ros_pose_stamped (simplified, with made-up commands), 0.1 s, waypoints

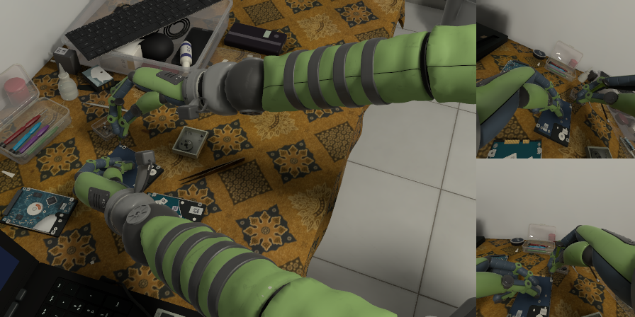R 930 15 797, 51 31 -81, 85 -36 39, 0, tips 14 38 145, 23 46 143, 5 53 144. L 914 59 759, 23 -79 -57, -95 -30 4, 0, tips 15 -32 146, 21 -51 144, 0 -33 81. Camera 531 489 1453, 24 -58 -78, -92 -38 0
right_pose: {position: {x: 0.9304, y: 0.0150, z: 0.7974}, orientation: {x: 0.764, y: 0.564, z: 0.311, w: 0.028}}
right_gripper: {position: 0.0000}
right_thumb: {thumb_x: 0.0144, thumb_y: 0.0384, thumb_z: 0.1455}
right_index: {index_x: 0.0230, index_y: 0.0463, index_z: 0.1428}
right_middle: {middle_x: 0.0054, middle_y: 0.0530, middle_z: 0.1441}
left_pose: {position: {x: 0.9137, y: 0.0592, z: 0.7589}, orientation: {x: 0.720, y: -0.516, z: 0.364, w: 0.287}}
left_gripper: {position: 0.0000}
left_thumb: {thumb_x: 0.0146, thumb_y: -0.0319, thumb_z: 0.1459}
left_index: {index_x: 0.0214, index_y: -0.0507, index_z: 0.1437}
left_middle: {middle_x: 0.0001, middle_y: -0.0330, middle_z: 0.0809}

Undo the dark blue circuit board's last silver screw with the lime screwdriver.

right_pose: {position: {x: 0.9281, y: 0.0129, z: 0.7929}, orientation: {x: 0.662, y: 0.685, z: 0.303, w: -0.013}}
right_thumb: {thumb_x: 0.0158, thumb_y: 0.0567, thumb_z: 0.1428}
right_index: {index_x: 0.0210, index_y: 0.0394, index_z: 0.1398}
right_middle: {middle_x: 0.0052, middle_y: 0.0370, middle_z: 0.1356}
left_pose: {position: {x: 0.9146, y: 0.0589, z: 0.7556}, orientation: {x: 0.719, y: -0.522, z: 0.364, w: 0.279}}
left_thumb: {thumb_x: 0.0119, thumb_y: -0.0293, thumb_z: 0.1451}
left_index: {index_x: 0.0210, index_y: -0.0505, index_z: 0.1436}
left_middle: {middle_x: 0.0002, middle_y: -0.0335, middle_z: 0.0814}
